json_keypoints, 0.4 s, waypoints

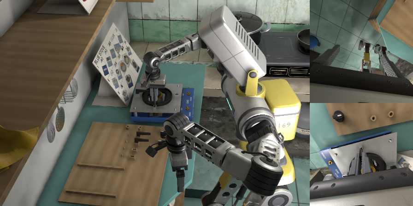R 353 -411 143, 0 0 -100, 97 -25 0, 5. L 340 250 321, 0 0 -100, 0 -100 0, 110. Base. Camera 468 1188 1338, -6 -79 -61, -99 11 -5
{"right": {"points": [353.2, -410.9, 262.8, 340.8, -408.0, 142.8, 365.1, -414.3, 142.8]}, "left": {"points": [340.0, 249.7, 441.2, 340.2, 184.6, 321.3, 340.0, 314.6, 321.2]}, "base": [0.0, 0.0, 0.000]}

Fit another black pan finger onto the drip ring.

{"right": {"points": [352.3, -413.5, 261.8, 342.3, -411.6, 141.8, 361.9, -416.1, 141.8]}, "left": {"points": [339.9, 249.6, 441.4, 340.2, 184.6, 321.4, 339.9, 314.6, 321.4]}, "base": [-0.1, 0.0, 0.000]}
